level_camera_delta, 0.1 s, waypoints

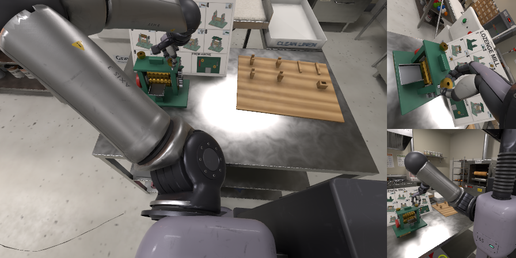R -73 393 489, 2 100 -1, -49 2 87, 22, tips 13 22 104, 20 57 106, 6 57 105, -9 36 47. Base. Head -86 60. Camera 571, 0 87 50, 100 0 0

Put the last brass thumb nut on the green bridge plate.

R500505497500500500485t501512497i499492498m500494498r500499500 B501500500
